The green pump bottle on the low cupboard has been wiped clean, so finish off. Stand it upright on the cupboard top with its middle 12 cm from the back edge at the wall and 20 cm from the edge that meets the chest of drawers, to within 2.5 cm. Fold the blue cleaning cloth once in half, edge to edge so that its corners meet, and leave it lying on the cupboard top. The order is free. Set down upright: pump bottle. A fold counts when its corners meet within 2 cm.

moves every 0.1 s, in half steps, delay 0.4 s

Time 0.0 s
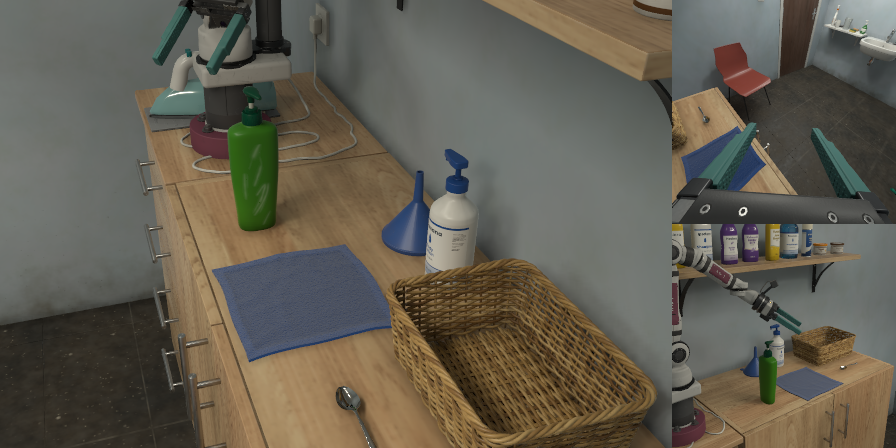C530 R450590510465554423409500542080

hold
R496502500499504498500
R490504503498510492500
R480508505498522483500
R469514506497534475500
R460518510495546467500
R457522516493554463500
R458524518493556463500
R461524521493558463500
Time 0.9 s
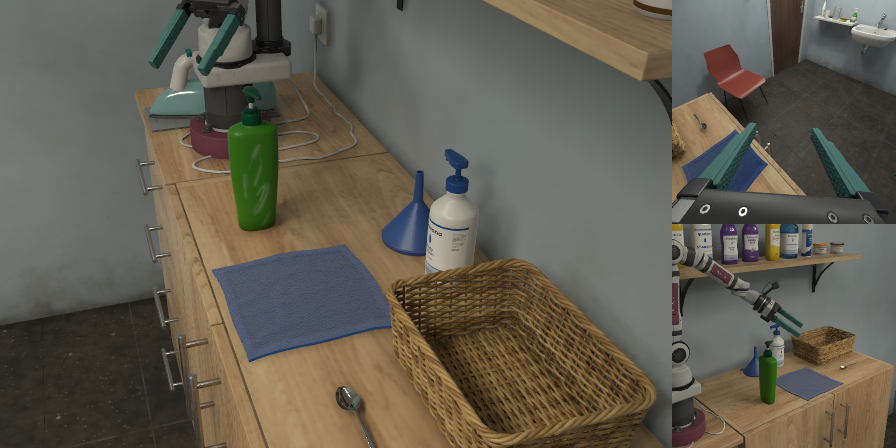C530 R446592511460557428418512555080

R465522524493560463500
R468524526494560465500
R473524526493560468500
R477522526493560468500
R482520527494562469500
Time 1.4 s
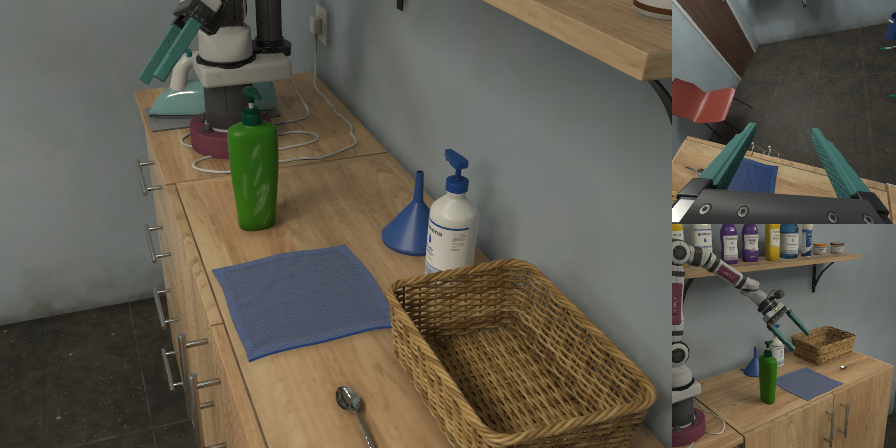C530 R436598516450568447460537584080

R485518529495562471500
R492518528495562471500
R495516527496562473500
R500514527497562475500
R506512526497562475500
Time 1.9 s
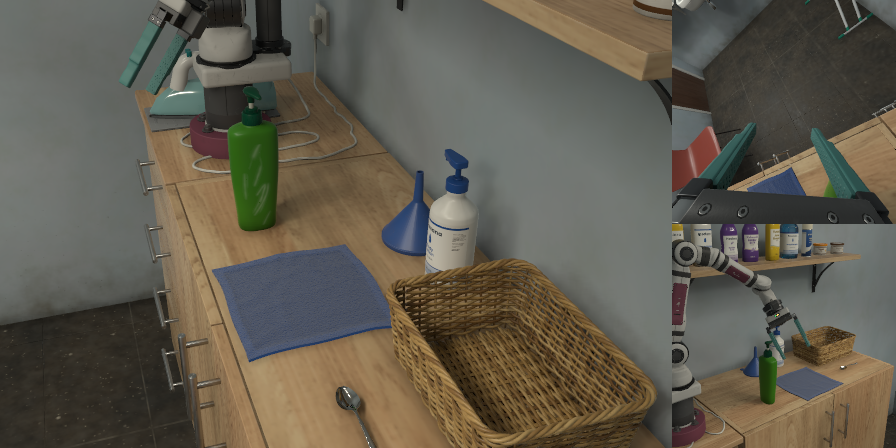C530 R429605524450583474532545584080

R511512523498562477500
R514512520500564478500
R520510519502564477500
R524508517502562477500
R528510513503562479500
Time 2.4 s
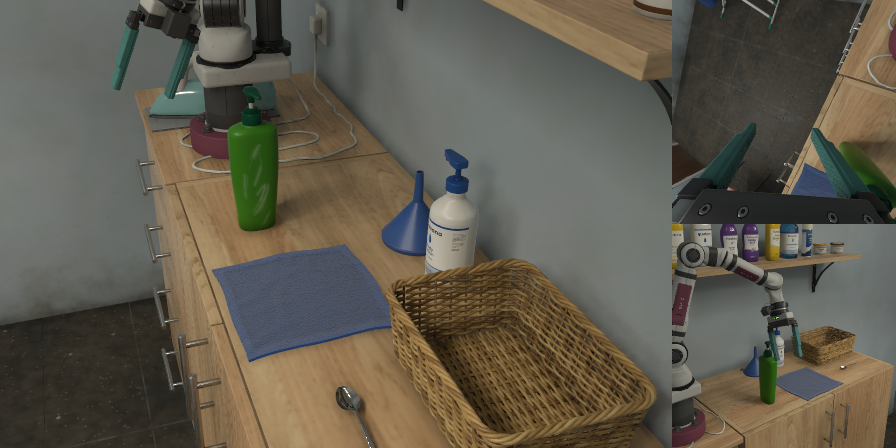C530 R430608531464593497582533546080

R534510510506562480500
R537508509507564479500
R542508504509564478500
R547512500511564477500
R551512495513566476500
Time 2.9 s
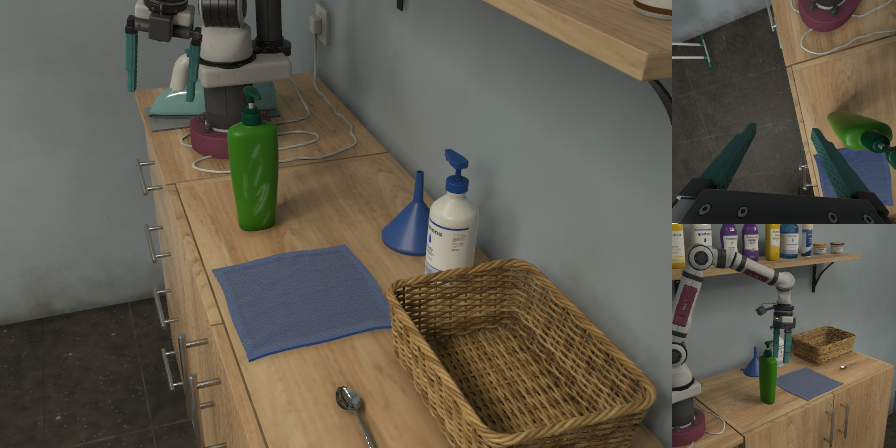C530 R437611535488598515598513489080

R554512492515566475500
R557512488517564476500
R553512486516558477500
R549512486515550480500
R536510487512538483500
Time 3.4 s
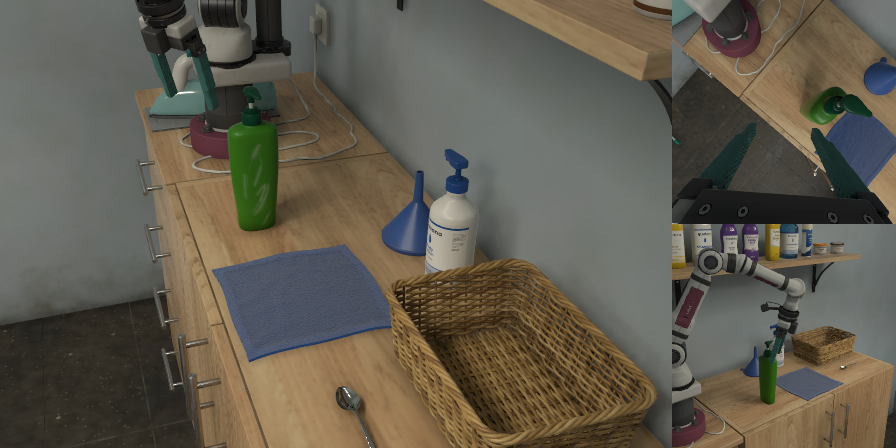C530 R449614535518596522578500437080

R522504491507526488500
R512502497504512494500
hold
R502500499500500500500
hold
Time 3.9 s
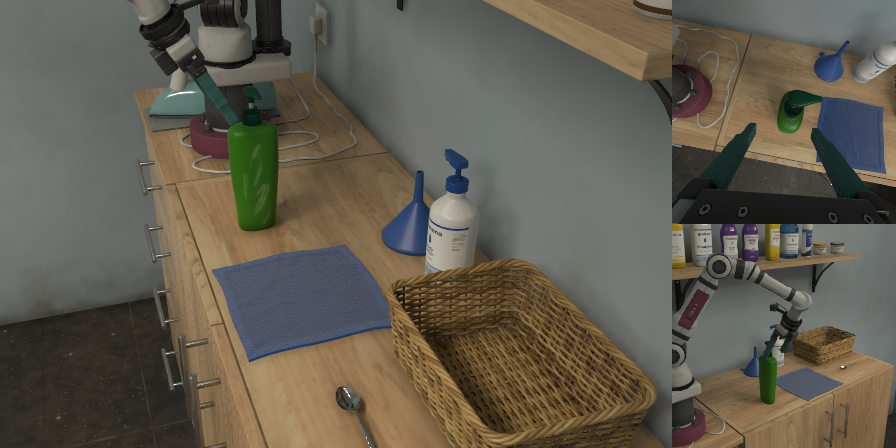C530 R461616531546587520541500409080

hold
R503508501
R510520502500502500500
R520538506500504500500
R530556508500506500500
R533562509500506500500
R531556509498504501500
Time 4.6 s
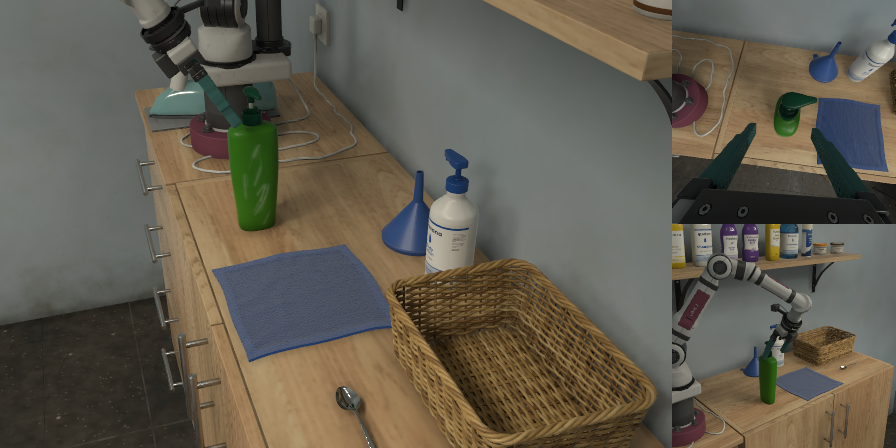C530 R463618531548586520538500407080

R521542507
R513526505500502500500
R505512502
R503502501
hold
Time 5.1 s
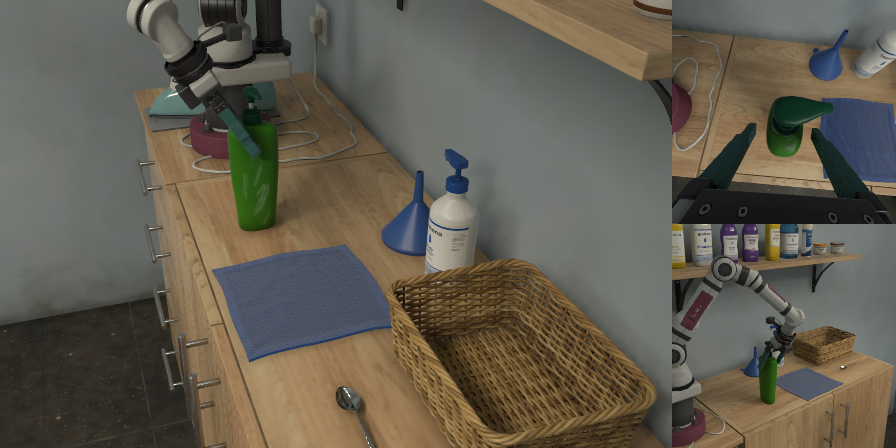C530 R471632533548586517534500406080

R500500500500500500463
hold
hold
hold
hold
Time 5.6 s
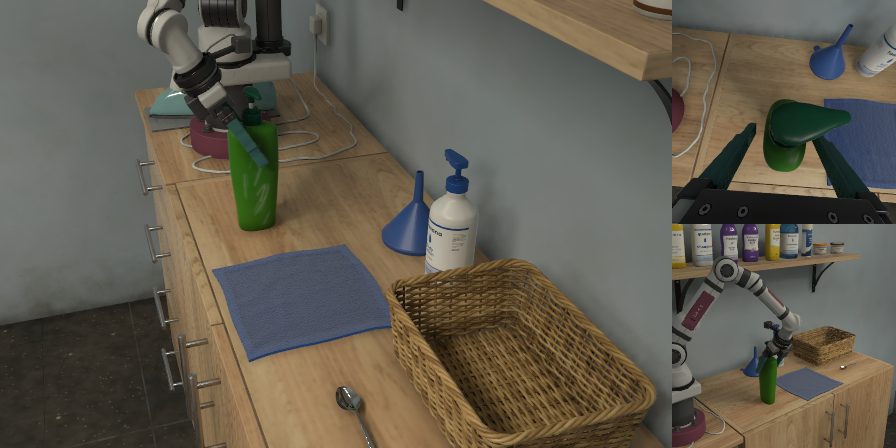C530 R472635534548586517533500406080

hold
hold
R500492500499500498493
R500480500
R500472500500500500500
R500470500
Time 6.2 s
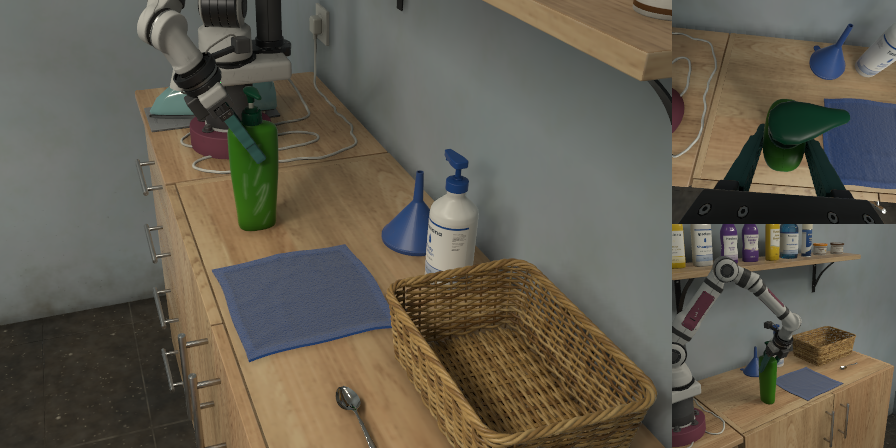C530 R472635534548586517533501406049

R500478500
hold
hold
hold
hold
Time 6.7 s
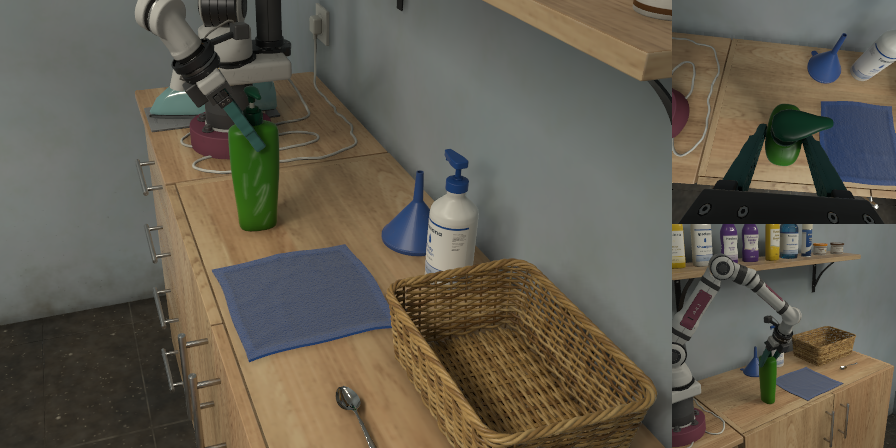C530 R472629534549586517533500406050

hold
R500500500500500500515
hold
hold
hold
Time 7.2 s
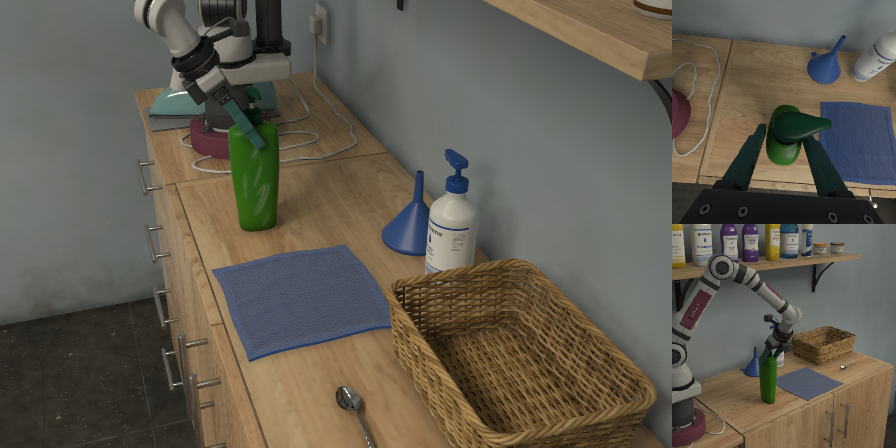C530 R472629534549586517533500406051

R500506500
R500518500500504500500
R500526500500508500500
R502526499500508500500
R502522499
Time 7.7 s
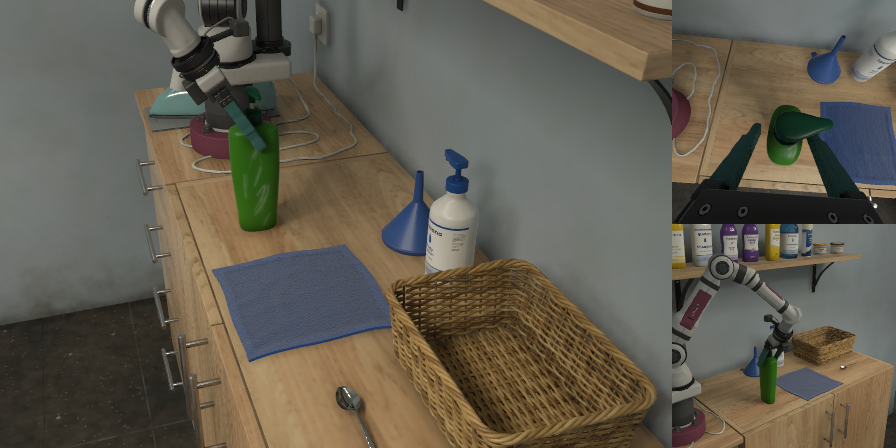C530 R472629534549586517533500406066

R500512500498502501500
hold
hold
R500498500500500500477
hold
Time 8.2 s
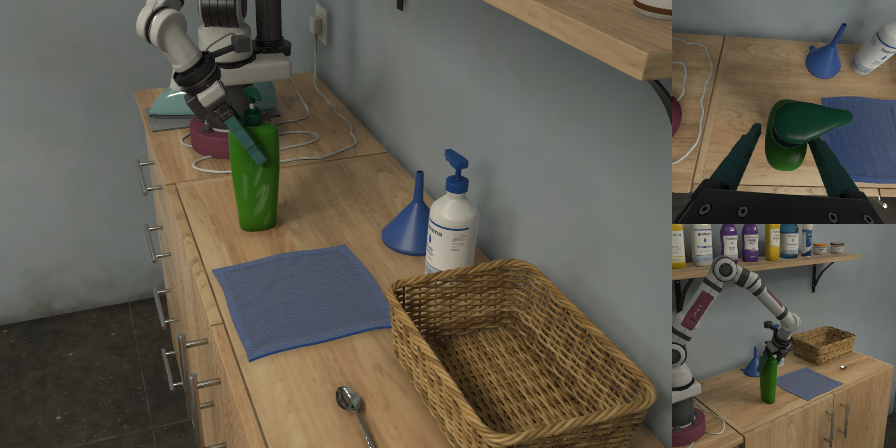C530 R472635534550585515528500404066

R500500500
hold
hold
R500502500500500500493
R500496500
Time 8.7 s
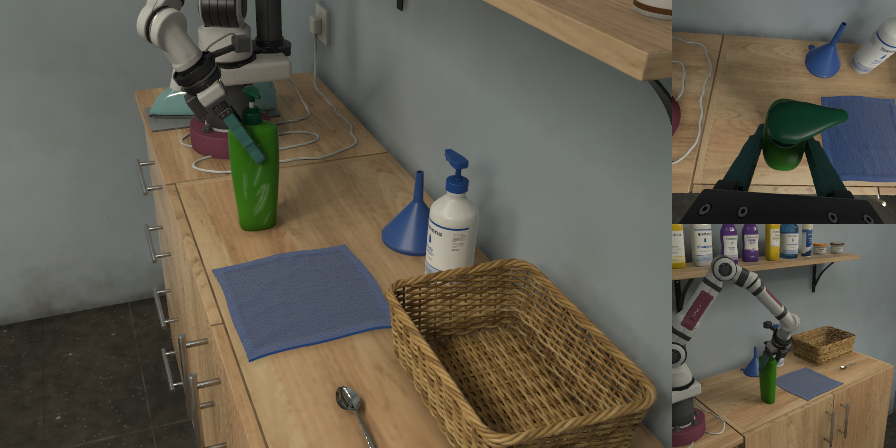C530 R472635534549586514528500404049

R500484500
R500474500
R500470500
R500474500
R500486500
hold
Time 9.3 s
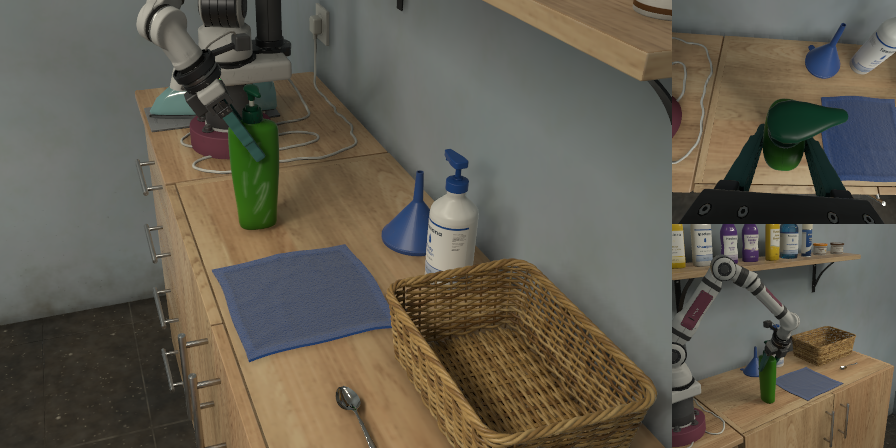C530 R472633534549586514528500404049

hold
R513498505
R531498509
R556498520
R576498530
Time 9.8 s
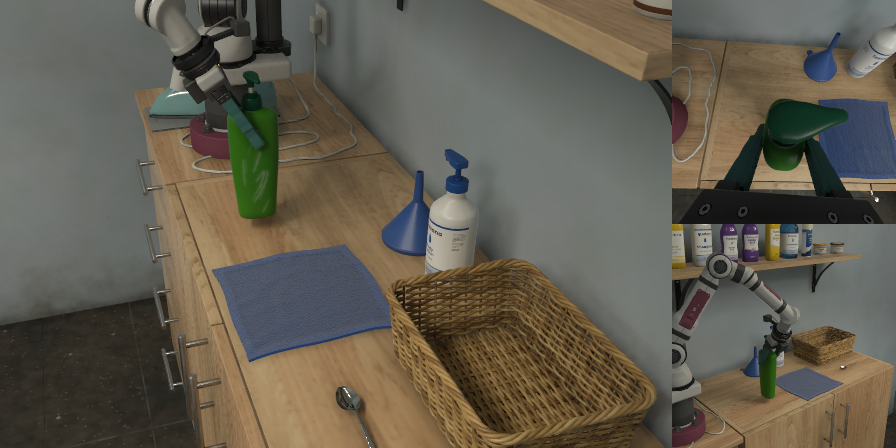C530 R472629534549586514528500404049

R587496534
R592496535
R595496536
R595498536
R592500534
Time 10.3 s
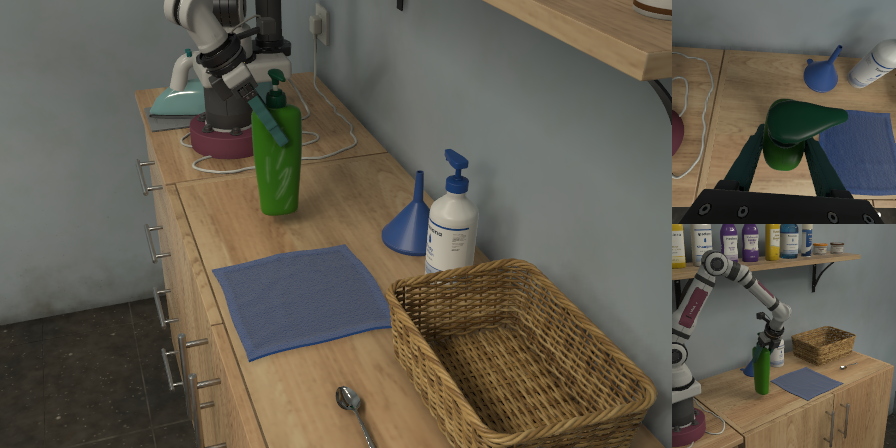C530 R484629538549586514528500404049

R584502531
R568510525
R549518519
R528522511
R512520506
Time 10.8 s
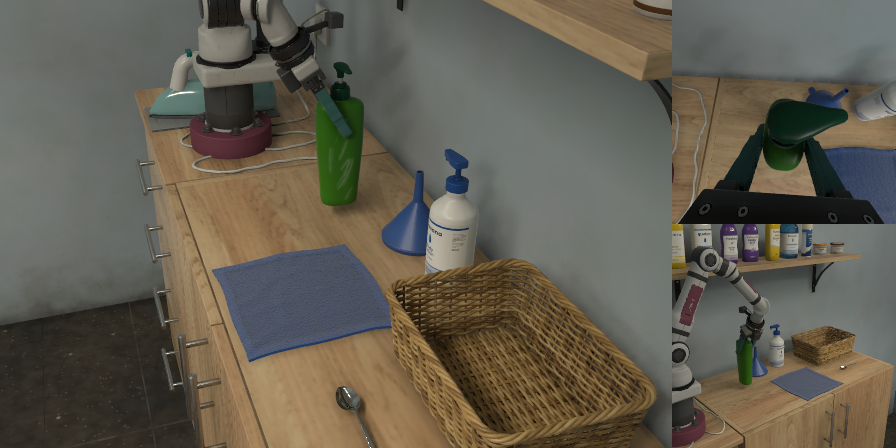C530 R510629547549586514528500404049

R504512500
R502508499500500500528
hold
hold
hold
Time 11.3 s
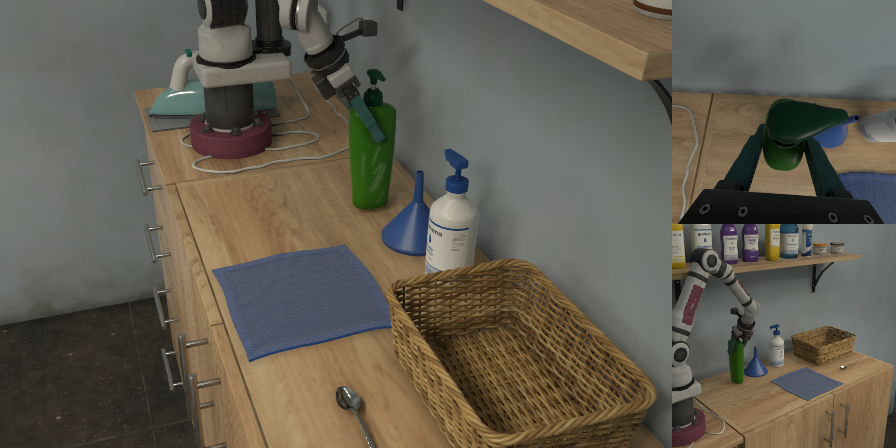C530 R522634551549586514528500404049

hold
hold
hold
hold
R490490498
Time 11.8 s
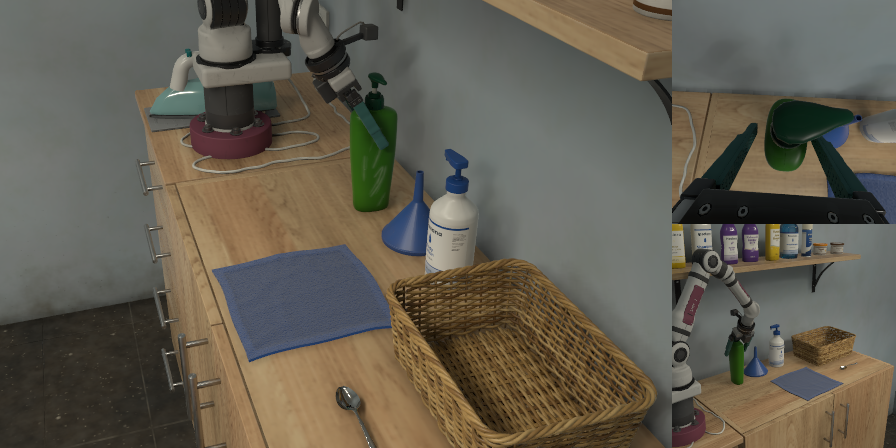C530 R522635551549586514528500404077

R477476493
R460456486
R447444477500498500495
R444450458492492502500
R452466437484484503483
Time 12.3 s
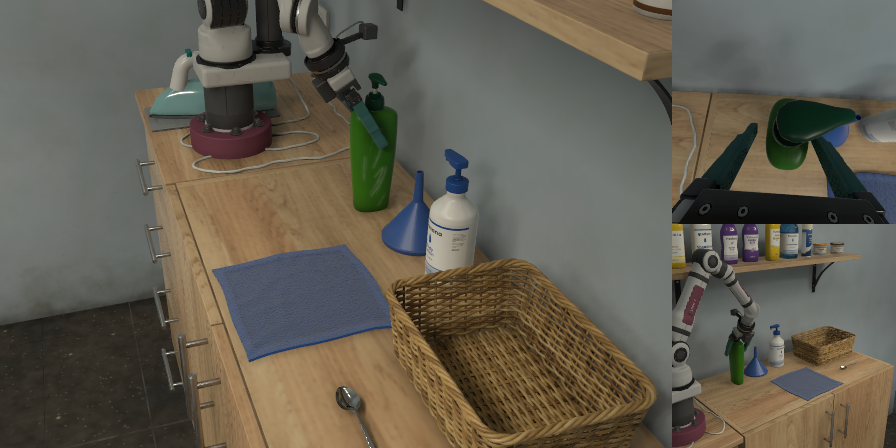C530 R520633551550586514528500404077

R464494411471476505500
R478518389461466506489
R483532377457460507500
R483540373455460508488
R481542374454460511500
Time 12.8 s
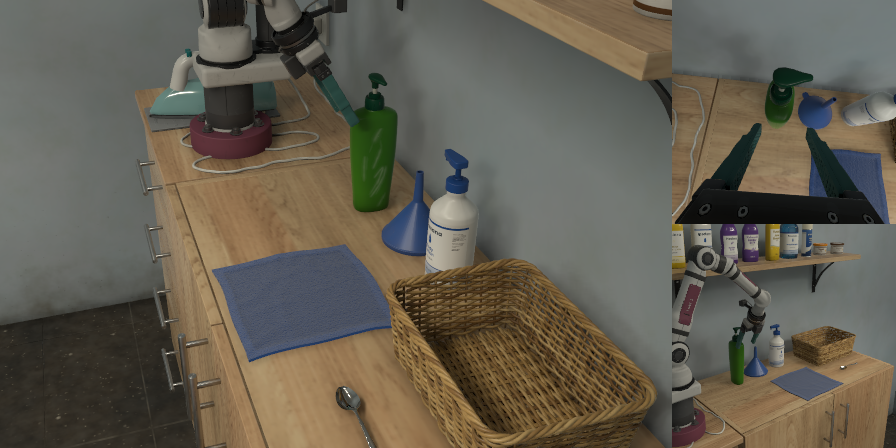C530 R508622542548587512534494406059

R479542377453460514492
R476544381454458515500
R474544382455458517500
R470546383454458520500
R467548385455458522500
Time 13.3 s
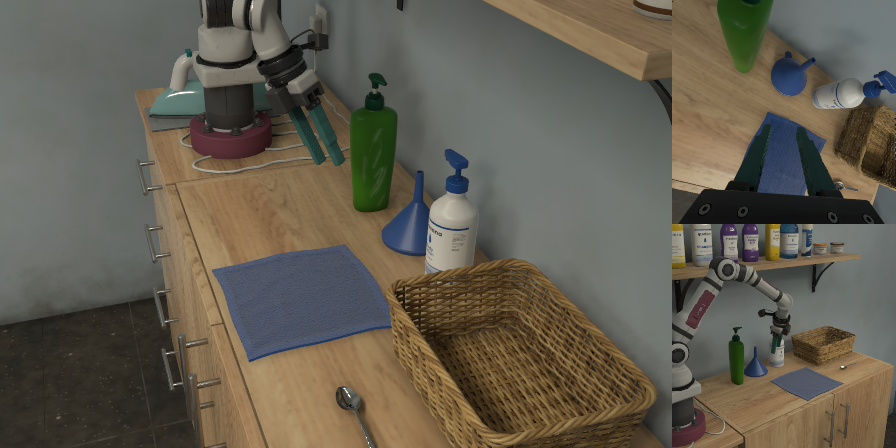C530 R502630510541591494565467432036

R463550387455456526500
R461550390454454529497
R458550394456454532500
R458550403458458533500
R465550422463466529500
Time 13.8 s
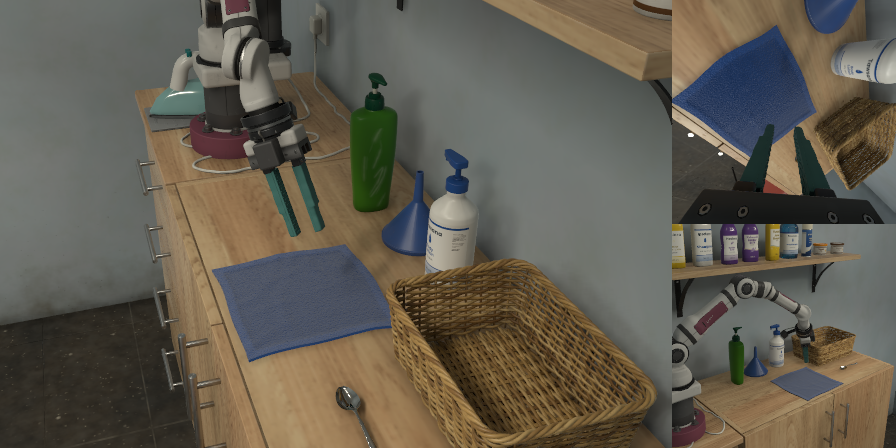C530 R493644475531591471592464485028

R472546442471474523500
R483534464483484515500
R492522484491492509500
R497512495
hold
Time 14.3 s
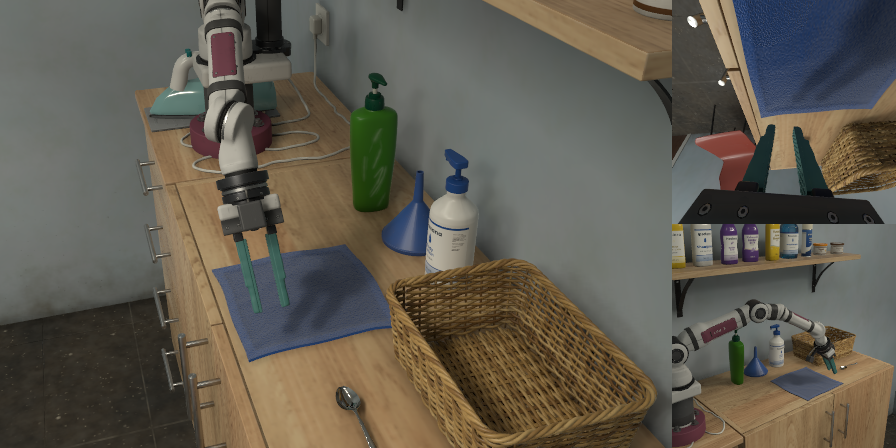C530 R482657451521584450595493529025

hold
hold
R500510500
R500520500
R500524500
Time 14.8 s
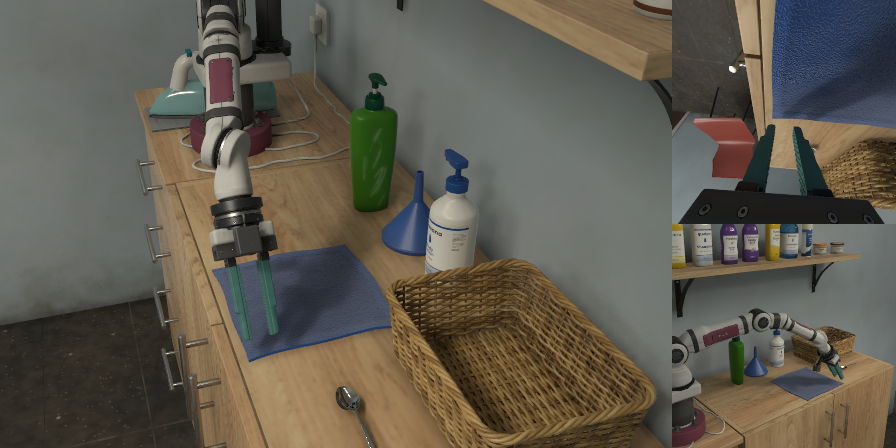C530 R480661447520582447594500535025

R499524498
R500518500
R501510502500500500481
R509506505
R517504507
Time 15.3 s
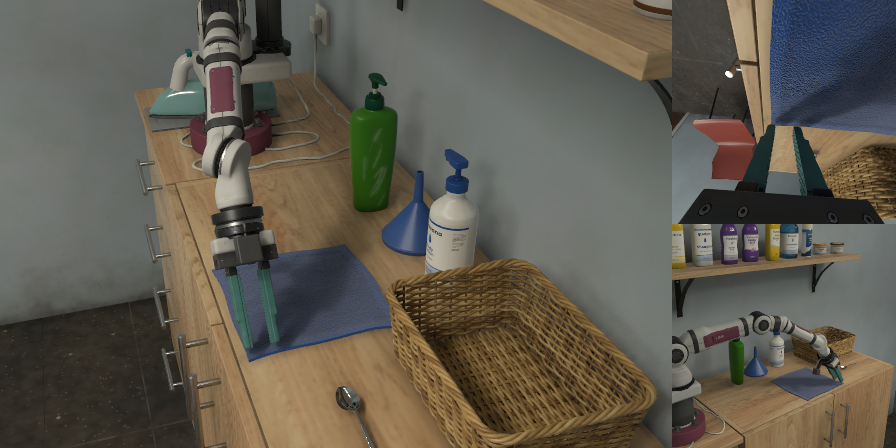C530 R480666447520582447594500535025

R514504506
hold
hold
hold
R504486503502500499497
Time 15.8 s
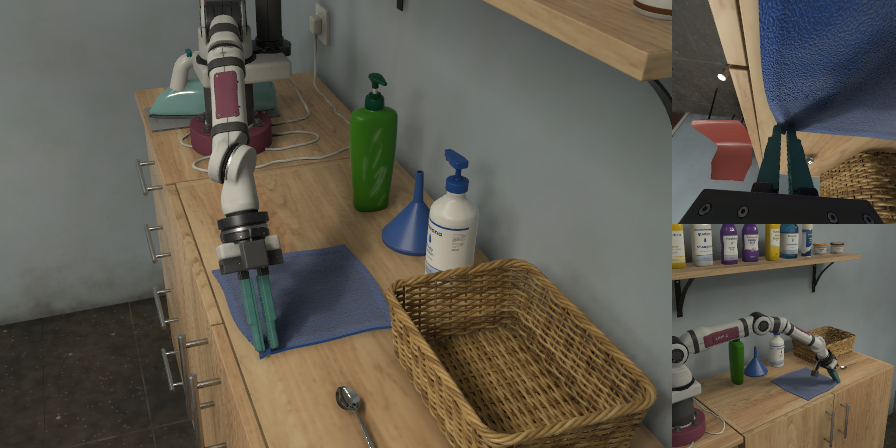C530 R482667448520582446594500535005

R508468503
R518448505
R529436510500498500500
R543436515500496500500
R555446518500496500500
R565460520500496500508
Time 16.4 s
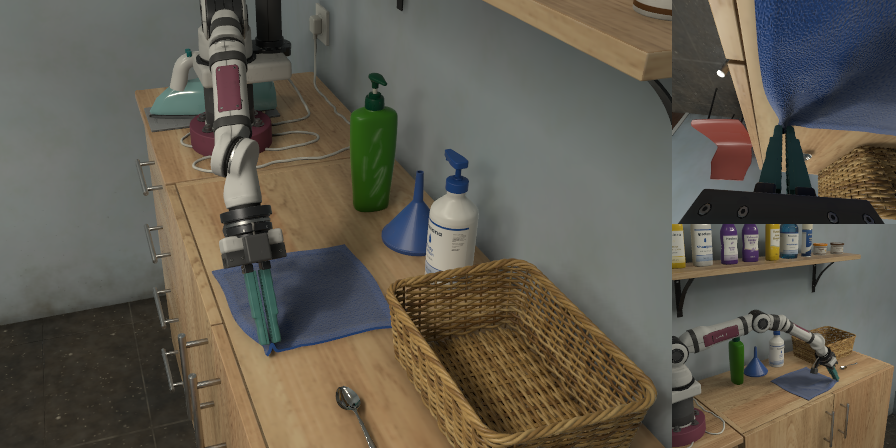C530 R484663449520582447594500535003

R571472523500494500500
R574488524500494500500
R577504525500494500500
R573520523499494498500
R568536521501494497500
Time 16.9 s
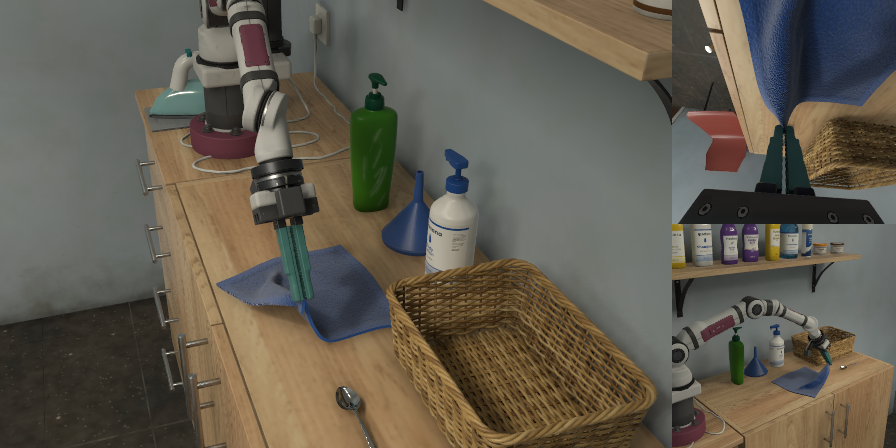C530 R496649453521582447593500537003

R555552518
R542562513500496500500
R527556509
R513542505
R505522502
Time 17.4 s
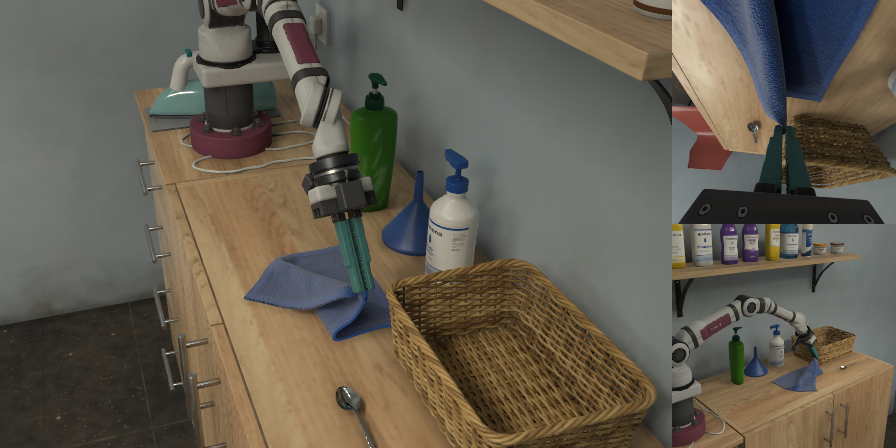C530 R516652459524582448591500542004

hold
R500502500
hold
hold
R493500499
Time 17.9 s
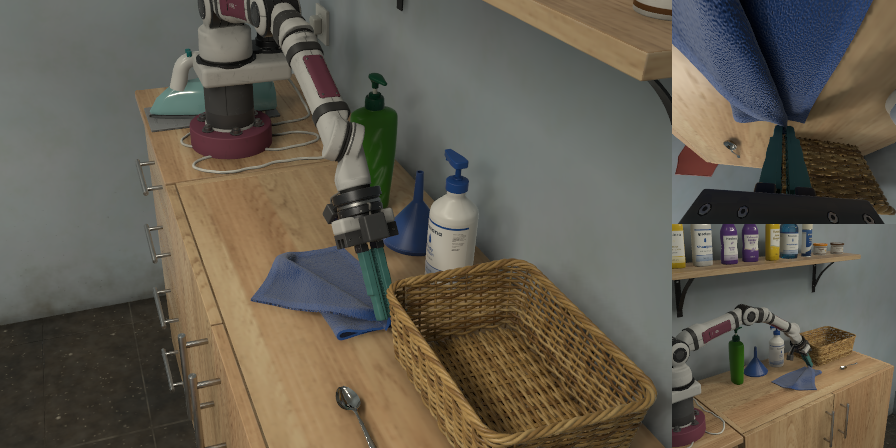C530 R523664461525582449590500544004

R487500495
R486498494
R487500495500500500513
R492500497
R496500497
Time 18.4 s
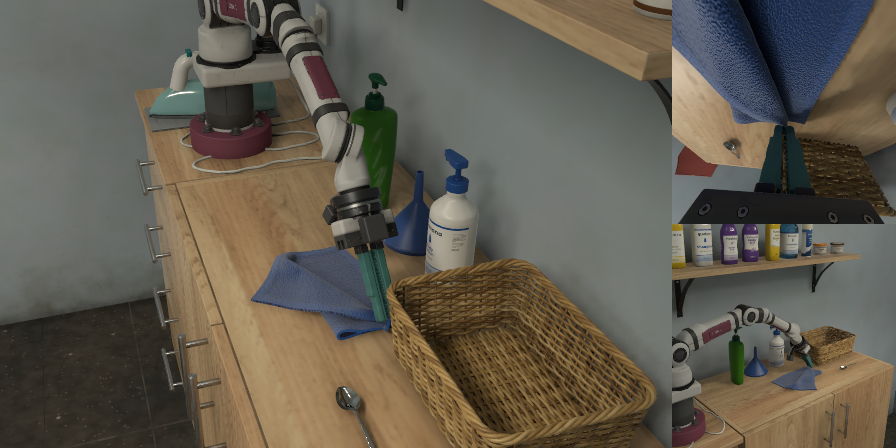C530 R522664461525582449590500544004

hold
R500498500500500500503
R500488500
R496478502501498502505
R480472505503494505500
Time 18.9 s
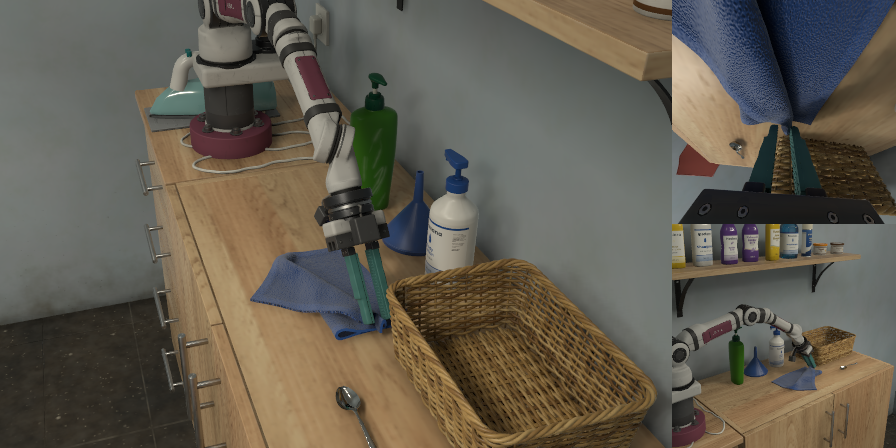C530 R520664460525582449590500544017

R462470509505486511500
R436484520510474517500
R412500529515464522500
R404506540516456519500
R404506546517452516500
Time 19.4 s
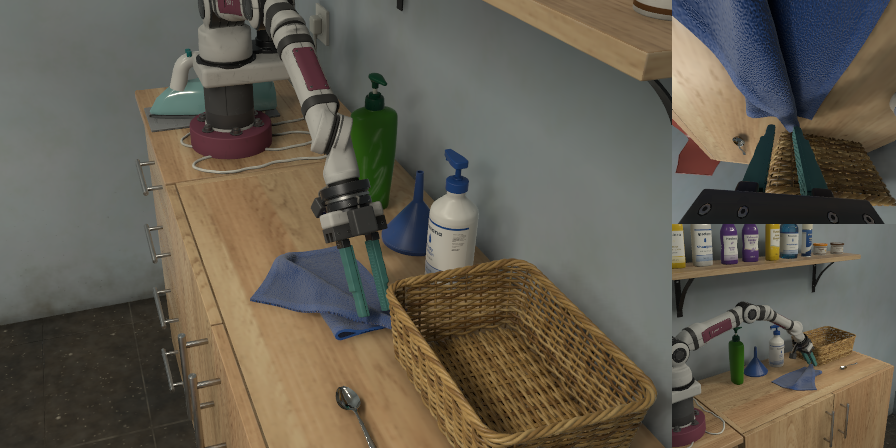C530 R517659460524584451588502547025

R413500551516448510500
R423496553513448505500
R438498547511454499500
R454504538507464497500
R474512524505478497500
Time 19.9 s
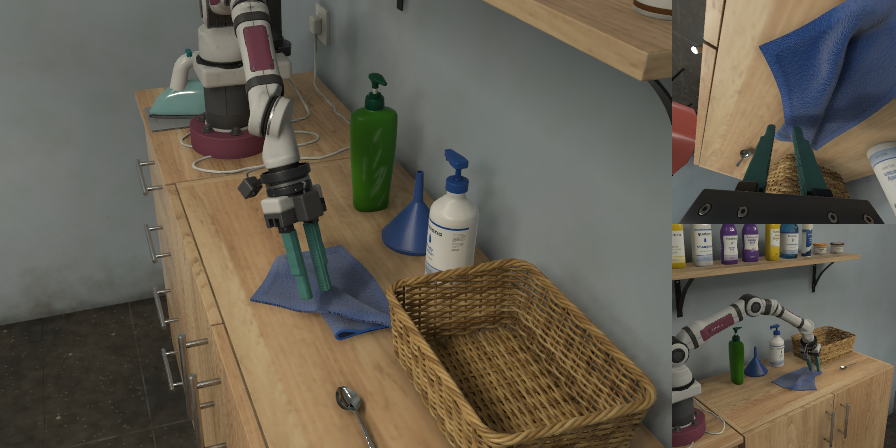C530 R493659470525592471563506577025

R487514511503490501500
R495508504
hold
R500500500
hold
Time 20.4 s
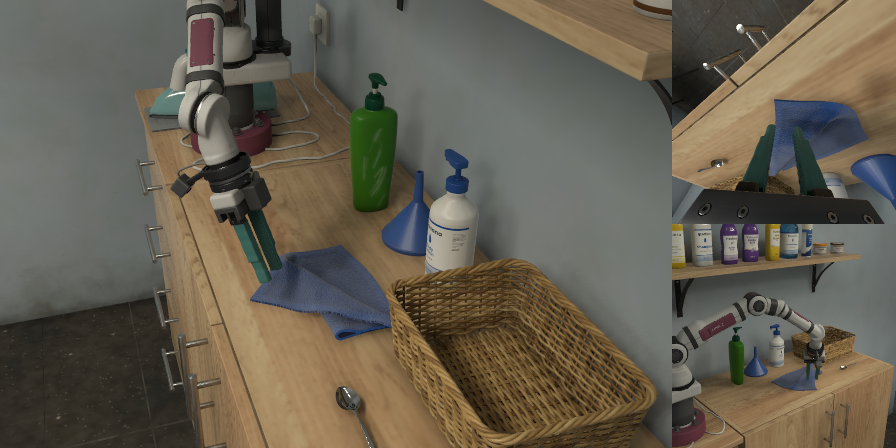C530 R481659480534593487536500593025

R500502500
R498512501
R495522503
R492530502
R494534501500498500500
R496526500
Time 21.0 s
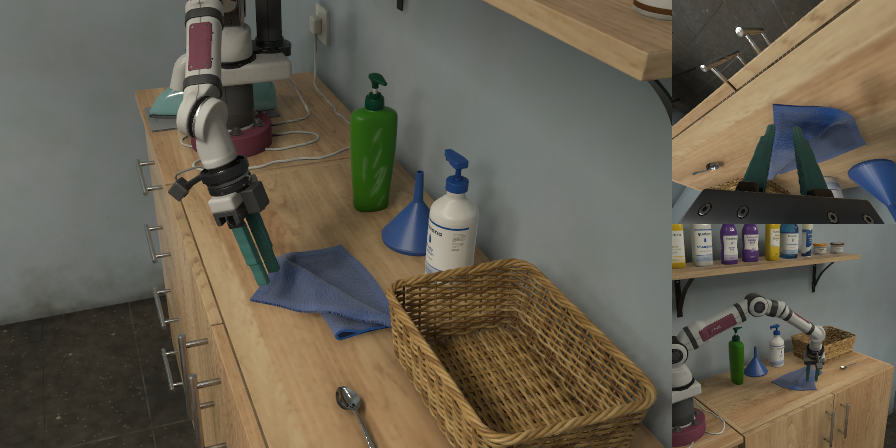C530 R480661481533594488535500594025

R498514501500500500481
R503506510
R505504520
hold
R503504505
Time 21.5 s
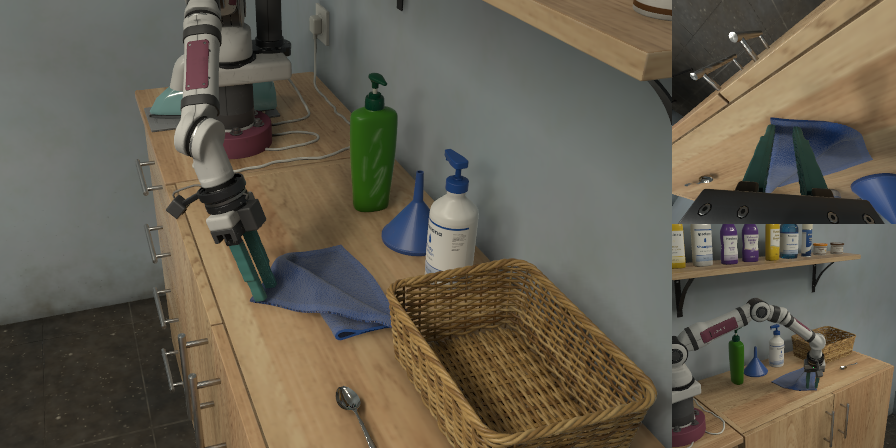C530 R479668481533593488534500594025

R502504504
R502504504502500499497
hold
R501504502500500500500
hold
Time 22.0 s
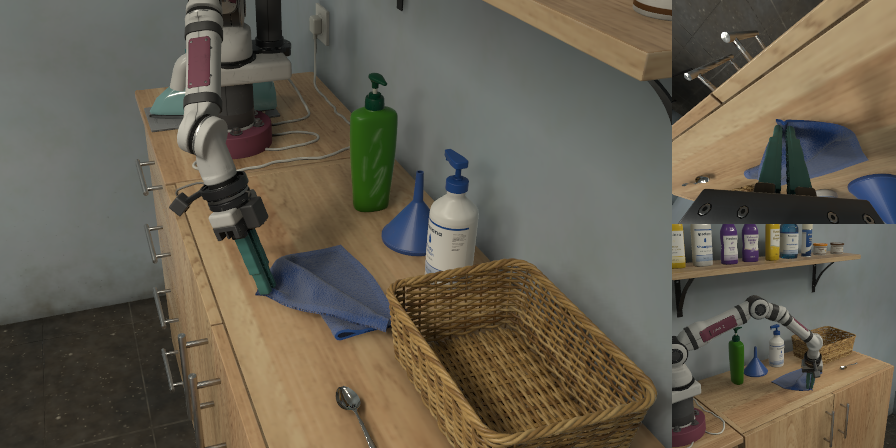C530 R480668483533593488534500594005

hold
R504484503500502500508
R506462508501504502500
R515440517503510501500
R526430527503518501500
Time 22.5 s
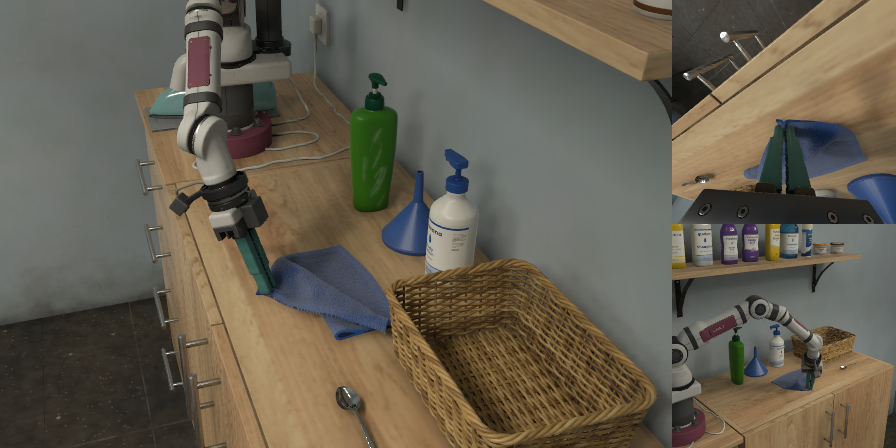C530 R480668483533593487534500594004

R536436538503526501500
R544448545504532503500
R549468552504534503500
R551488555505536502500
R550508554505536502500
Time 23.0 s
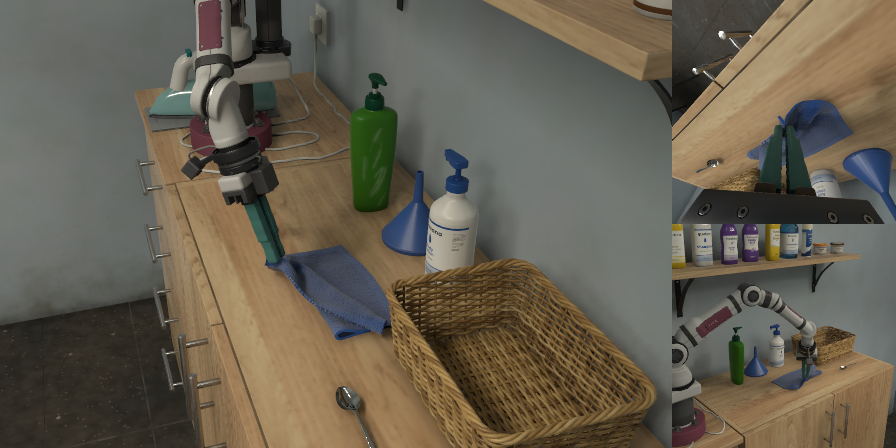C530 R485653489530594483547500588005

R547526551504534503500
R539548544504528503500
R533562535503524501500
R519558522502516499500
R510546511500508500500
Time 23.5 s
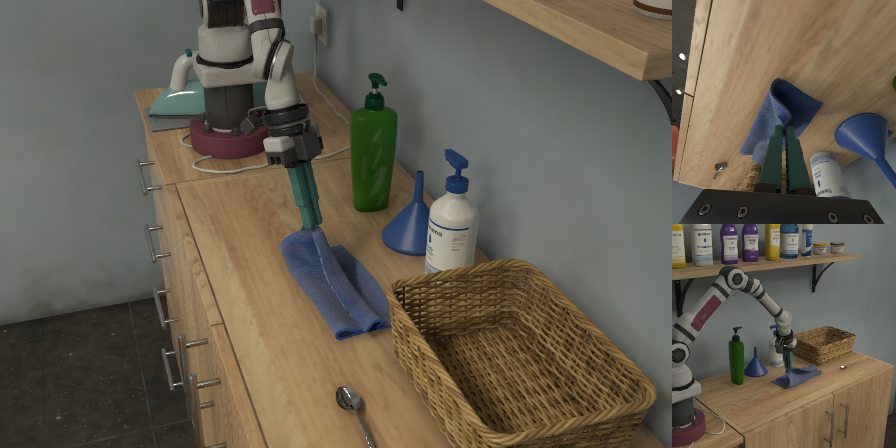C530 R497650502522595478571500570004

R504526505
hold
hold
R500500500
R500500500500500500513
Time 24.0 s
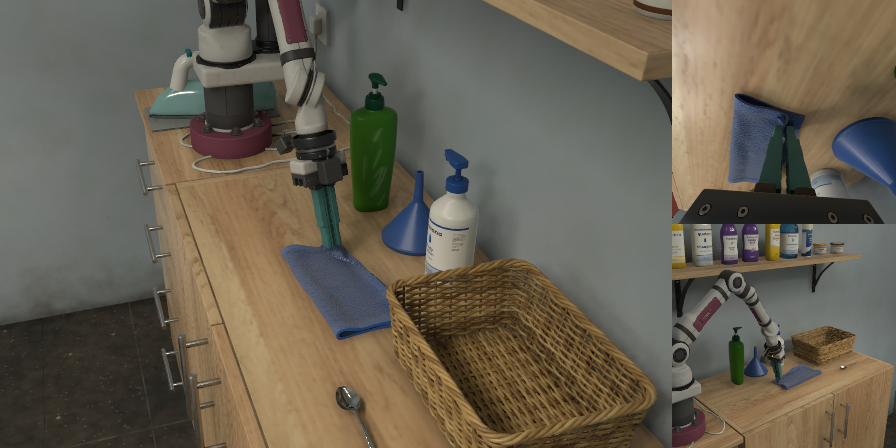C530 R504665508517596476581500558004

hold
hold
hold
R500498500500500500504
R500488500
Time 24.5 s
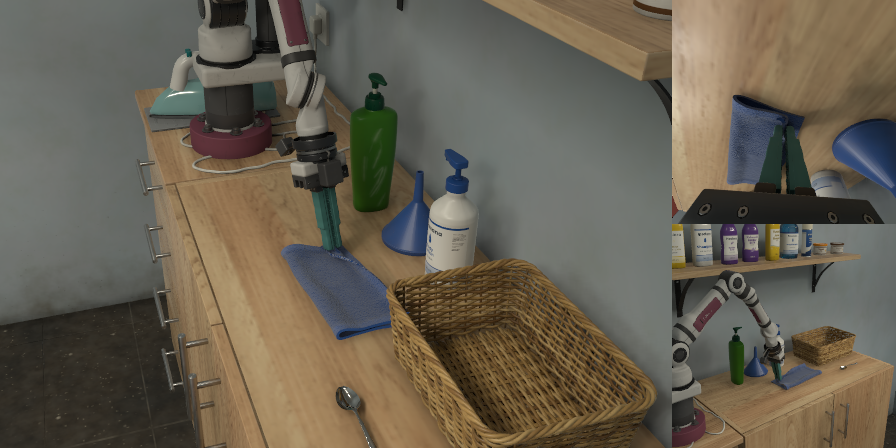C530 R504665508517596476581500558006

R500472500500500500519
R494446496
R488424494500500500534
R480412492
R477412489502500499526
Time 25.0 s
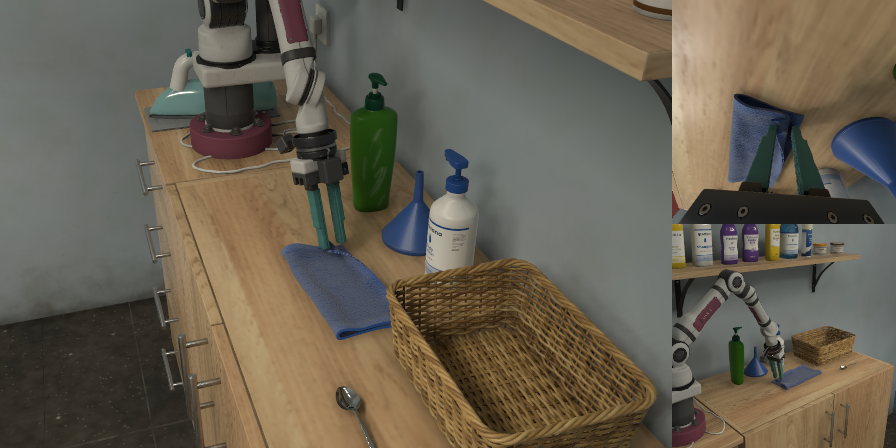C530 R504662508517595476581500558035

R480430490
R486456494501500502500
R494480496
R499492498
hold
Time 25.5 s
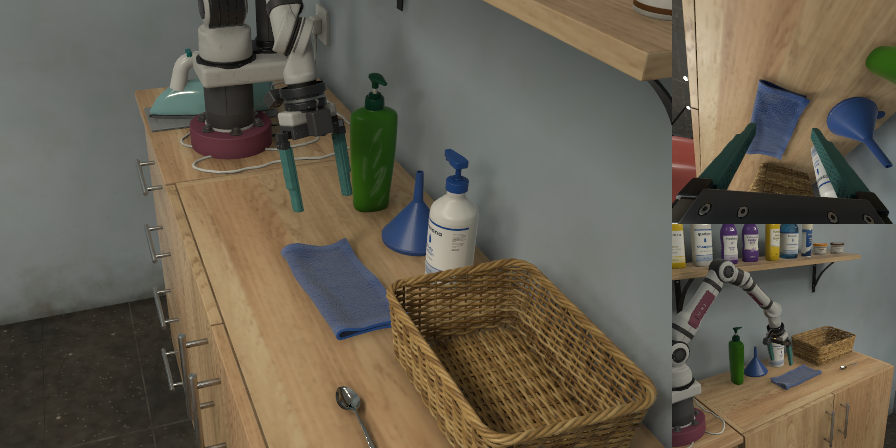C530 R499640506518595476581499558080

hold
hold
hold
hold
hold
